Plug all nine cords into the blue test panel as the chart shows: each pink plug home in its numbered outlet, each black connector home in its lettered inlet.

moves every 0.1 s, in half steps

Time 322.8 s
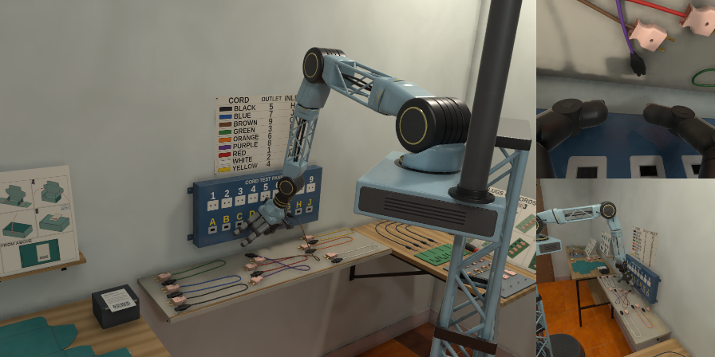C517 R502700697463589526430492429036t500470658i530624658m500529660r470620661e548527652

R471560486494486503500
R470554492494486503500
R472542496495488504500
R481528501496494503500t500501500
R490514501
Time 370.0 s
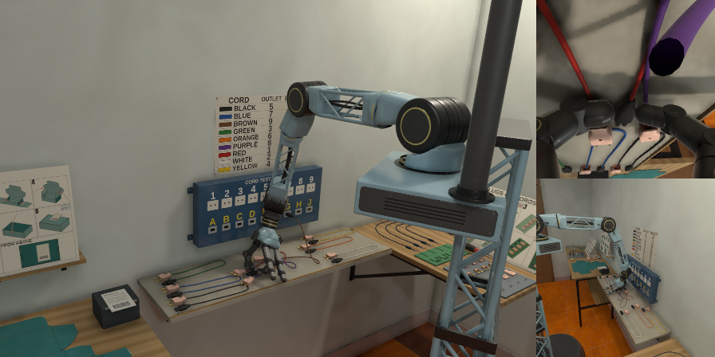C517 R499722662476590463569489429019t500477657i530622660m500519660r470621660e536552648

Rt500503500m500495500
Rt500503500m500495500
Rt500504500m500495500
R500500500t500502499i500502498m500495498r500503497
R501486498t500508496i500499501m500486493r500500499
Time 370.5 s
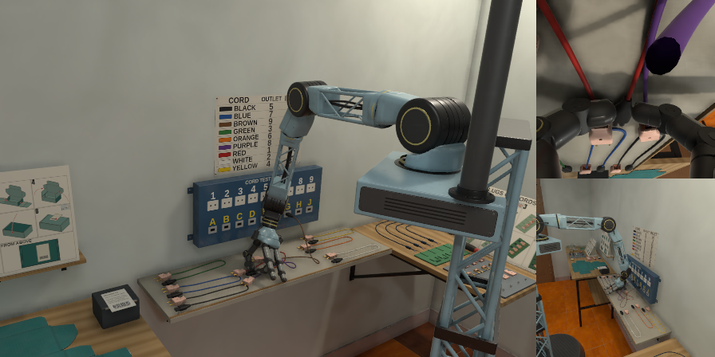C517 R499721662476590463569489429015t500478658i530621660m500516661r470621661e536552648

R501470498t500514493i500496504m500478487r500496503
R500458500i500493506r500493505e509460505
R499456502t500510494i500490507m500484491r500493505e510456503
R500462500499498502500t500508496m500489494r500495503e501466498
R498468499i500492505r500499501e501472498
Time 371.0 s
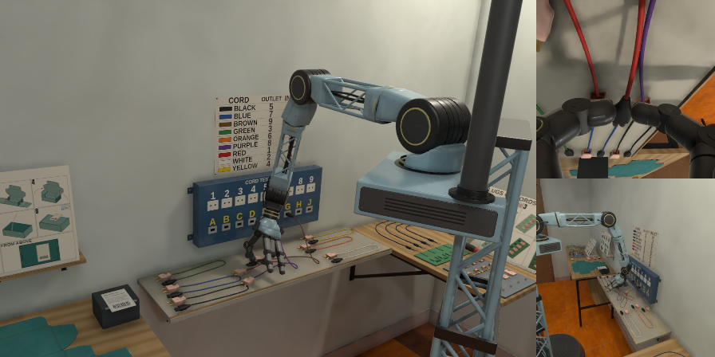C517 R499711662475589463570490429014t500478659i530610668m500515661r470605672e537542649

R498480499i500492505
Ri500492505
Rt500508495i500492504
hold
Ri500496502
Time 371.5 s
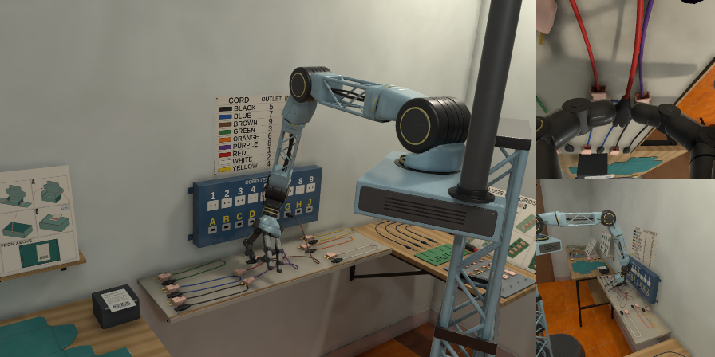C517 R499709662475589462570489429014t500478659i530600674m500515661r470607671e538540649

R499496497500502500500i500495502
R490476492503506499500
R481450485503512499500
R471426477504518500500m500487493
R466414474505522498500
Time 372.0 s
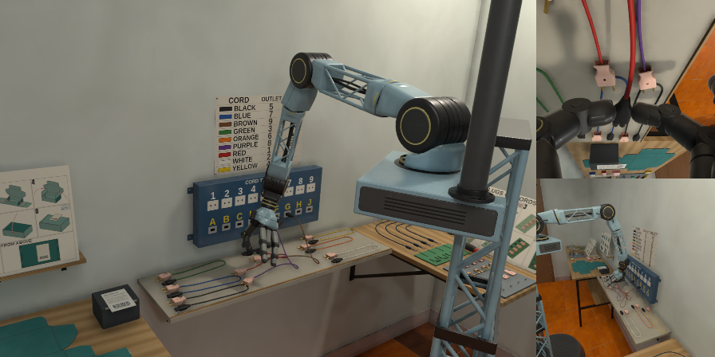C517 R495700659472590467563491423014t500478659i530595676m500515661r470607671e537529647

R464408473505522498500t500510494m500485491
R464412473504522497500t500511493m500483490e501408469
R474424481503528499500t500513493m500481489e513422477
R489442494503532499500t500514492m500479487e521436487
R508468507501536498500t500515491m500477486
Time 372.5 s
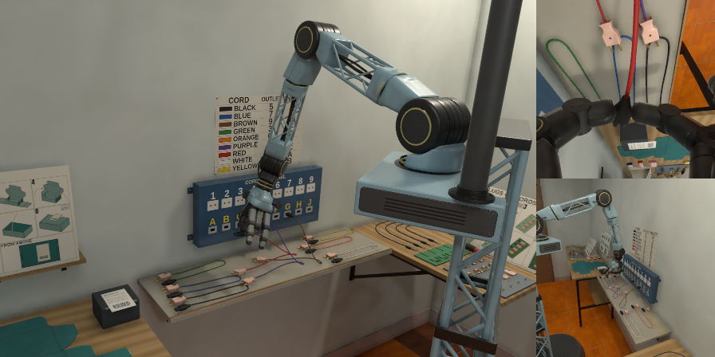C517 R488678655466592480538495408014t500478659i530595676m500515661r470607671e539506640

R523492517500536500500
R530510524499538502500
R535516528500538500500
R529512523500534500500
R518508517502528501500e584520546
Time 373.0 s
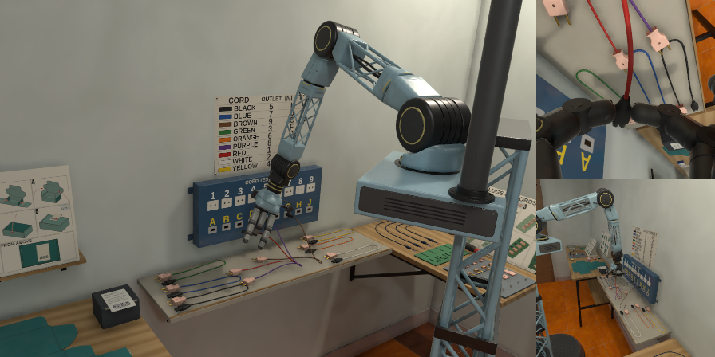C517 R495680661461592493505495400014t500478659i530595676m500515661r470608671e555506649

R516506513500524500500t500514491i500499501m500479487e569518536
R511504509498520499500t500513492m500481489e504500502
R502500505499518502500t500514491m500480487e451482473
R495498504502516501500t500515491m500478486
R501498507503514499500
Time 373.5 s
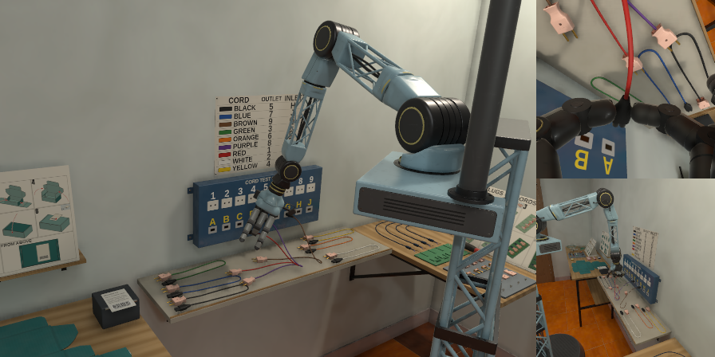C517 R496681663461592500488495401014t500478659i530594677m500515661r470608671e555506649

R506498510500516500500m500477486
R502496508500526500500
R496492507501534498500
R493490508501538498500
R495492509501540498500
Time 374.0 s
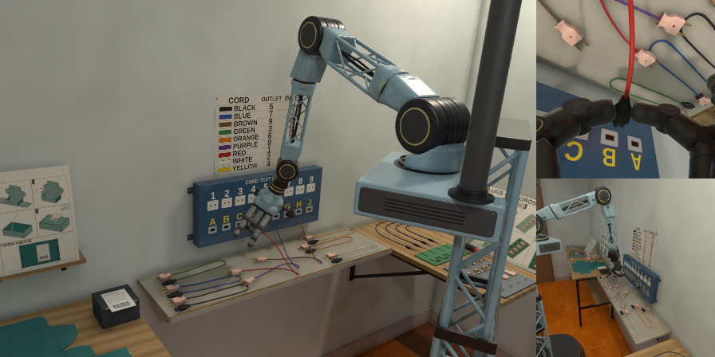C517 R497679666462592511460494408014t500478659i530594677m500515661r470608671e542502640

R499492511501540498500
R495492509501538498500
R491494511503538499500
R488500518502536501500
R478514531500526500500
